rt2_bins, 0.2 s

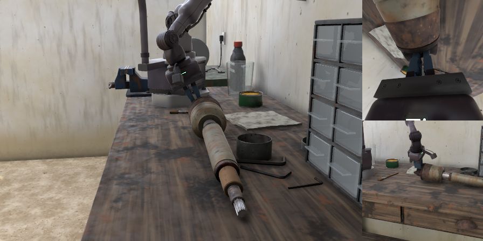R 221 -355 975, 32 27 -91, -81 -42 -41, 8. Camera 626 -1290 1169, -42 87 -25, 90 43 -2

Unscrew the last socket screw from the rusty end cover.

0 129 128 128 120 141 129 254
